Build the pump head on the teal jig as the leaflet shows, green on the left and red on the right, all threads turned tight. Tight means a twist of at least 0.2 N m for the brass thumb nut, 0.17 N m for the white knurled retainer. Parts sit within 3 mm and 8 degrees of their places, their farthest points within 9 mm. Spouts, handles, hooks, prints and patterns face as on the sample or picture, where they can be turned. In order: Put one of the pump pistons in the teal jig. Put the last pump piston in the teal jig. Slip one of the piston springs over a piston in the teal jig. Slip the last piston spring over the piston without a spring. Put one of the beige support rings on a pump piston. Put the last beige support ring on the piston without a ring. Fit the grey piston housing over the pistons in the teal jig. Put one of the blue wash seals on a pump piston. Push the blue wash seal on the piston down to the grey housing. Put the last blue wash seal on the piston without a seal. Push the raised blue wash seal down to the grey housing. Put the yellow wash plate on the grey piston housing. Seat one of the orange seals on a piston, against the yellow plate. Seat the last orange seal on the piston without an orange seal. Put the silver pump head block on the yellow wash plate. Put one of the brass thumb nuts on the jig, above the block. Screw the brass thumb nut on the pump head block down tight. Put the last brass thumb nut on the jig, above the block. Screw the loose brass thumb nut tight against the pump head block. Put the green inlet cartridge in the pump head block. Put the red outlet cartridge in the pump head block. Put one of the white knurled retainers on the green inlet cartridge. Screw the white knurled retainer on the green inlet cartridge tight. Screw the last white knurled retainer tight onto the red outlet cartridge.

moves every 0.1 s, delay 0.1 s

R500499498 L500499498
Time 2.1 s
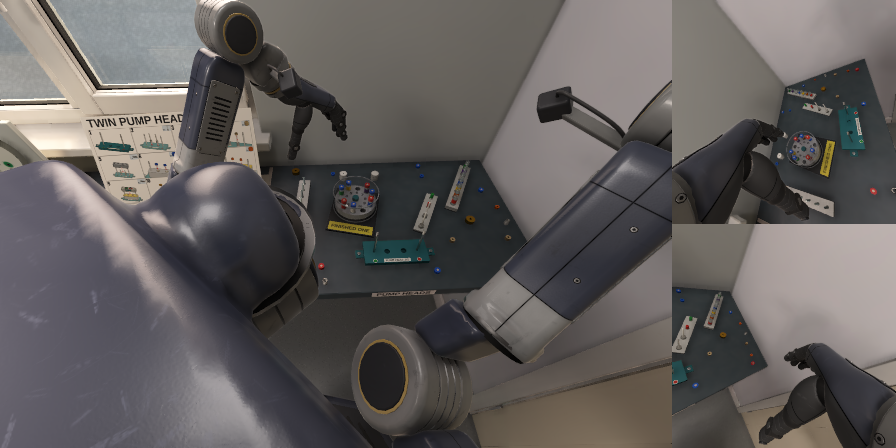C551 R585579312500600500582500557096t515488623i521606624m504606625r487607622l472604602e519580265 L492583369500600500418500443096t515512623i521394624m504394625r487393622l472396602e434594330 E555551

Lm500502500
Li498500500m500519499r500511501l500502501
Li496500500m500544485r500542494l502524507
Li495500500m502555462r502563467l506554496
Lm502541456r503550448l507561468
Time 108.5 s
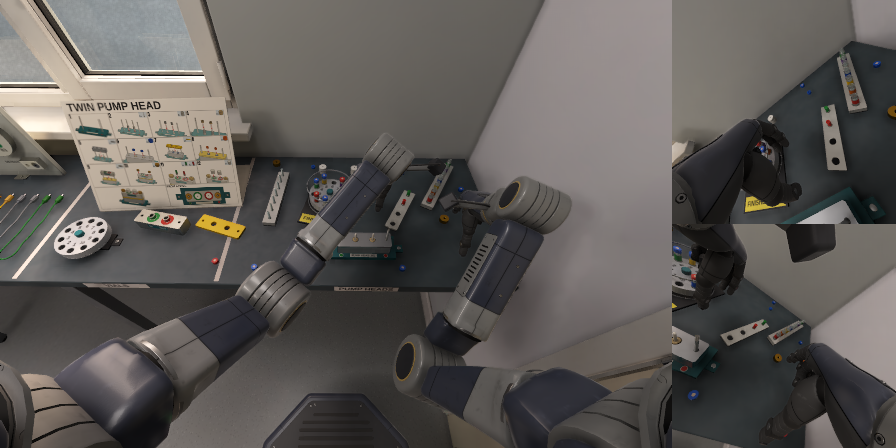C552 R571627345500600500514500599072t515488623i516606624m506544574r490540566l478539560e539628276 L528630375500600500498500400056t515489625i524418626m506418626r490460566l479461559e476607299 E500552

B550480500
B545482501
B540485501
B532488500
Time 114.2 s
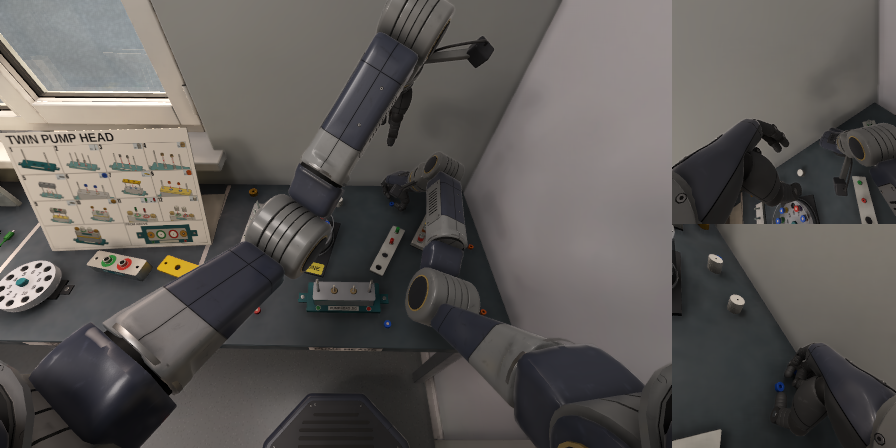C552 R544659393500600500452500588012t517528607i517566608m507544575r490540566l478539559e544613296 L528581375500600500498500400056t515489625i524418626m506418626r490460566l479461559e484580306 E500552

R499501499
hold
Rt501505500i501495500
hold
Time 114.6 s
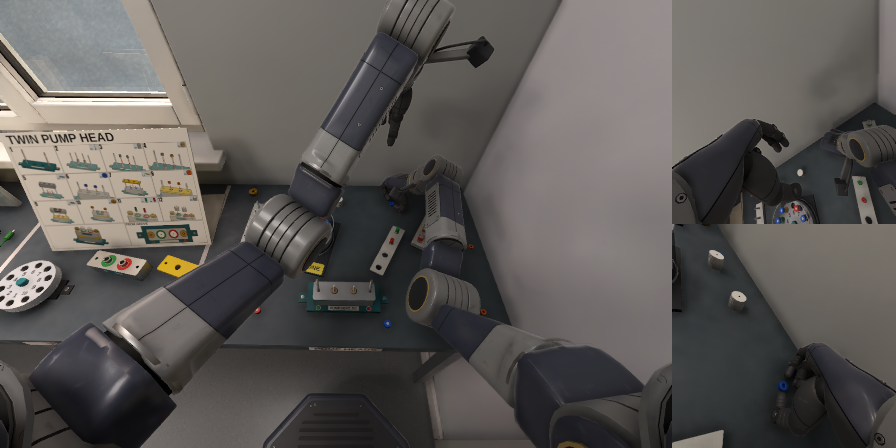C552 R544660393500600500452500588012t517528607i517566608m507544575r490540566l478539559e544613296 L528581375500600500498500400056t515489625i524418626m506418626r490460566l479461559e484580307 E500552

Ri500495500
Ri500495500
Ri500495500
Rt500502500i501495500
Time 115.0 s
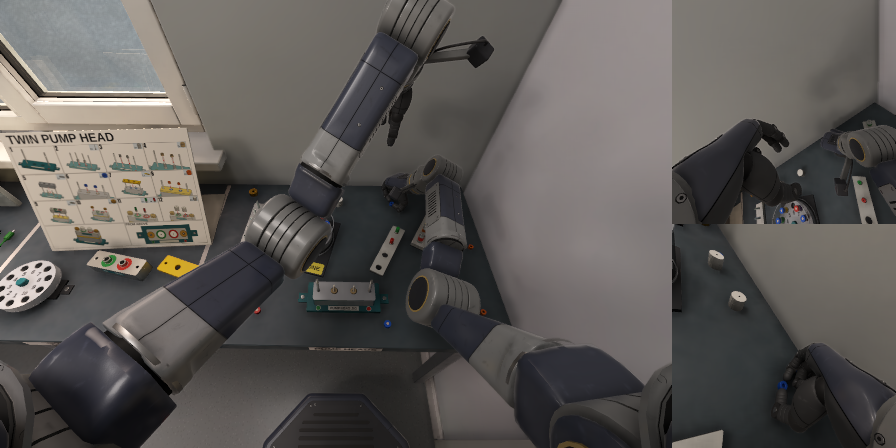C552 R544660393500600500452500588004t518533607i518560608m507544575r490540566l478539559e544613296 L528581375500600500498500400056t515489625i524418626m506418626r490460566l479461559e484580307 E500552

Rt499503500
Rt500501498i501498498m500500499
Rt500502497i500497497m500500497r500500497l501501498
hold
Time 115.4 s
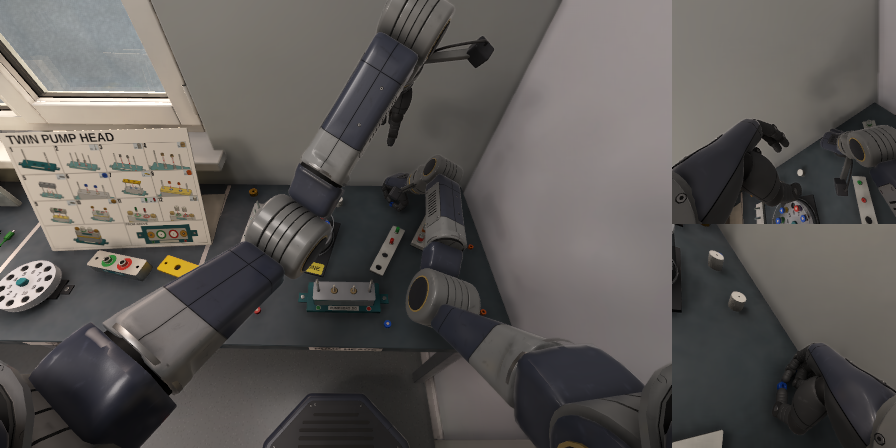C552 R544660393500600500452500588002t518533607i519557609m507544574r490540566l478539559e544613296 L528581375500600500498500400056t515489625i524418626m506418626r490460566l479461559e484580307 E500552

Rt500504499i500496499m500500497r500500497l501500497
Rt500503499m500500497r500500497l500500498
Rm500500497l500500498
Rm500500497r500500497l500500498
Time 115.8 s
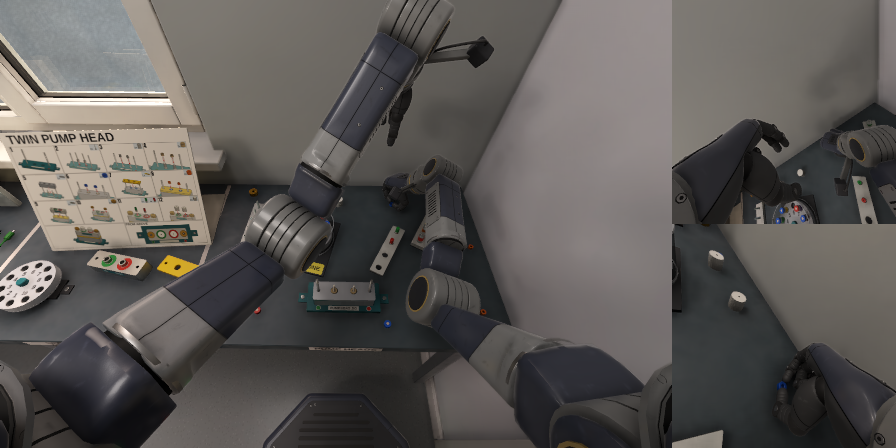C552 R544660393500600500452500588002t518533607i518557608m507544570r490540562l479539556e544613296 L528581375500600500498500400056t515489625i524418626m506418626r490460566l479461559e484580307 E500552

hold
Rm500500497r500501498l500501498
Re507501500
Re512502499
